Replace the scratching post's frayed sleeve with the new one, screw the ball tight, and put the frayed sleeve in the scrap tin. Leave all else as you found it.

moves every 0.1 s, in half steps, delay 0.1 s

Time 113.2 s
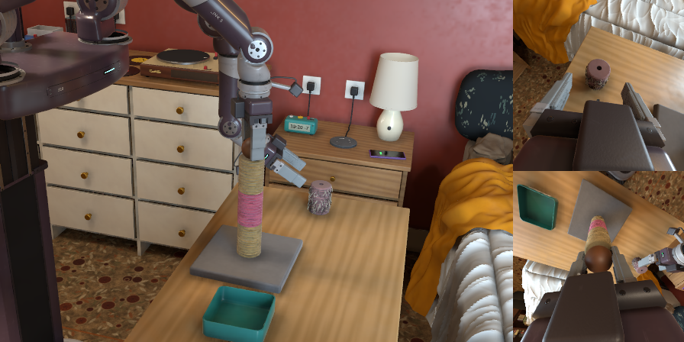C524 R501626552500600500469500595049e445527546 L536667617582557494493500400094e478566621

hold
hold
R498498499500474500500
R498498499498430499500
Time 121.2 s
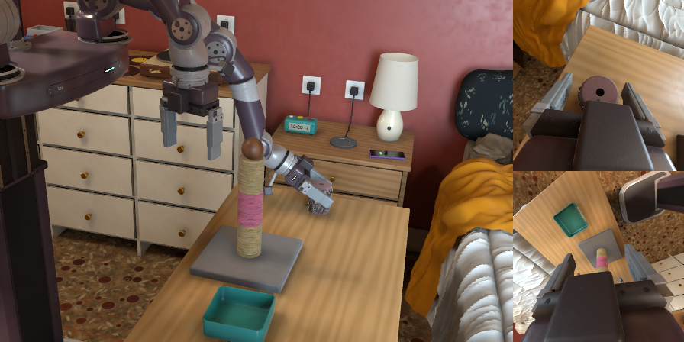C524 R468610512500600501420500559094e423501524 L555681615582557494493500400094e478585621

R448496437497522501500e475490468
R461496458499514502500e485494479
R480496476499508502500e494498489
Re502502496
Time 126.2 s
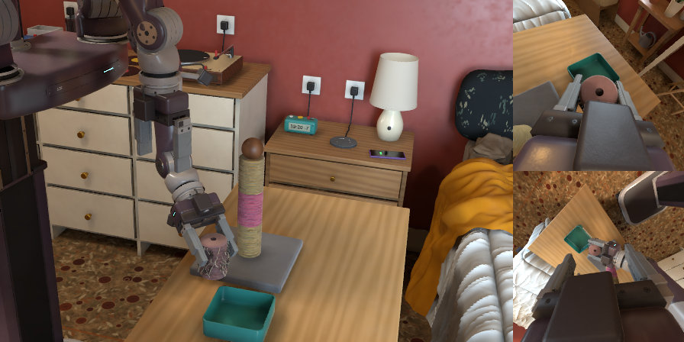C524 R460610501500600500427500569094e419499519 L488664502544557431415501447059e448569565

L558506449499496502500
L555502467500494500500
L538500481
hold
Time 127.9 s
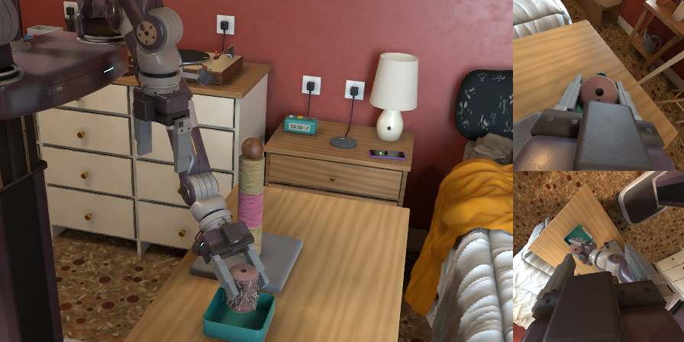C524 R460610501500600500427500569094e419499519 L501673491545558432417500444059e450587567

L496542505
L496526505
L498512504
hold
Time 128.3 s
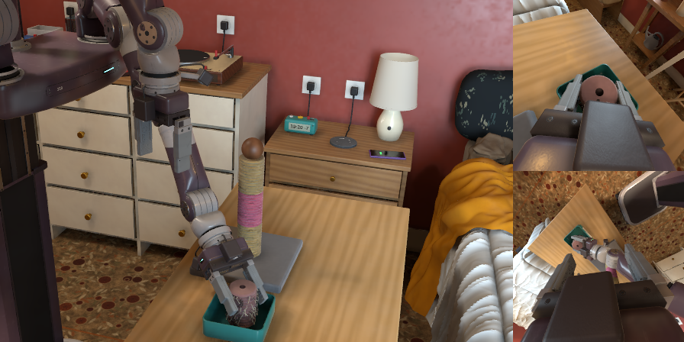C524 R460609501500600500427500569094e419499519 L501680491545557432417500444059e448597570

R499498502 L498502504
hold
L498502504500500500519
hold
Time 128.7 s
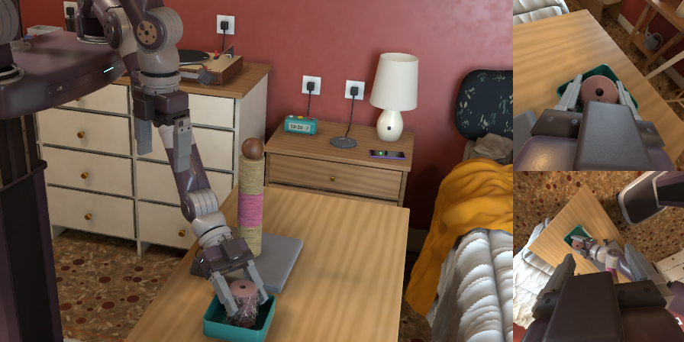C524 R460609501500600500427500569094e419499519 L501680491545558432417499444078e448597571

hold
hold
hold
hold
L498494504
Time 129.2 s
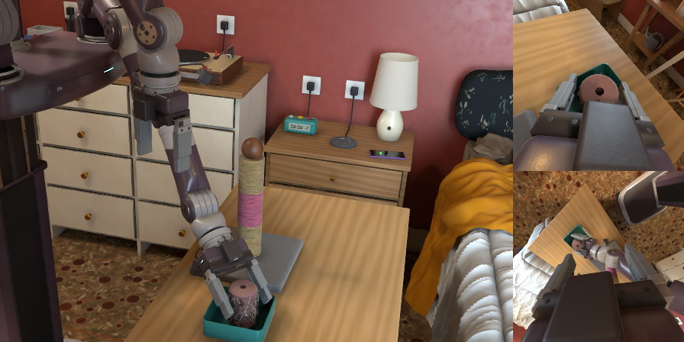C524 R460609501500600500427500569094e418499519 L501680491545557432417500444078e447598571

L494478510
L488458519
L480438526
L478424532
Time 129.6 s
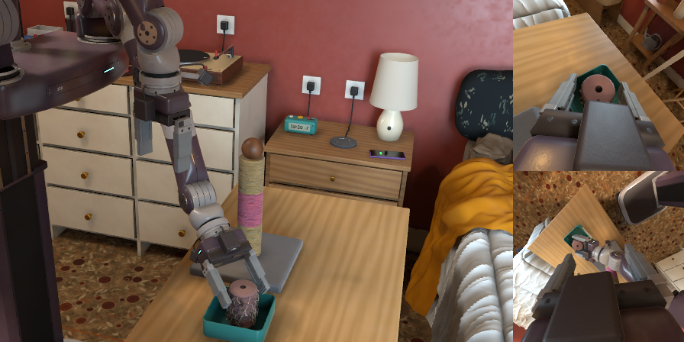C524 R460610501500600500427500569094e419499519 L499672494545557432417500444078e450583567

L478410532
L479406528
Re503504499 L484422522e495418507
L489444515
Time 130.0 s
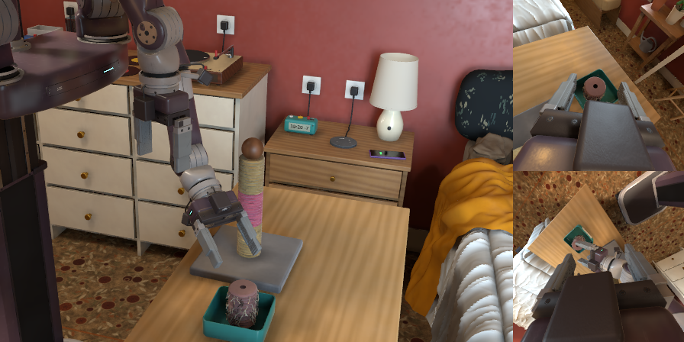C524 R460609501500600500427500569094e419499519 L494654500546557432417500444078e450560567

L496470509
L499488502
hold
hold
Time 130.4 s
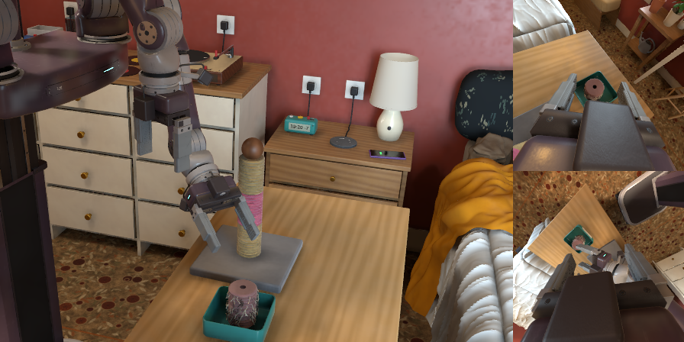C524 R460609501500600500427500569094e418499519 L494650501545557432417500444078e450556568

hold
hold
hold
hold
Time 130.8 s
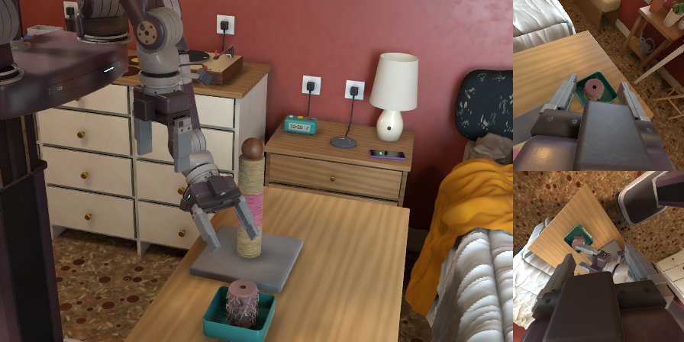C524 R460609501500600500427500569094e418499519 L494650501545557432417500444078e450556568

hold
hold
hold
hold
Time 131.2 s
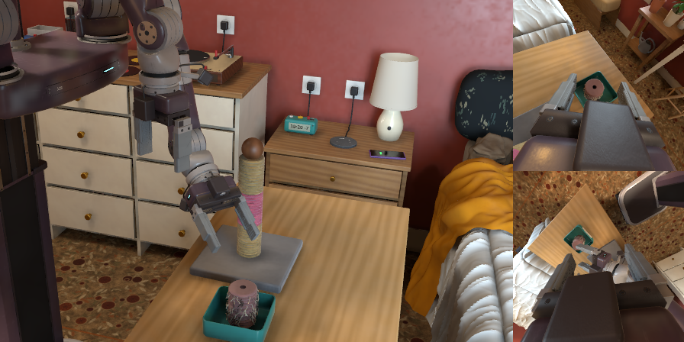C524 R460609501500600500427500569094e418499519 L494650501545557432417500444078e450556568

done
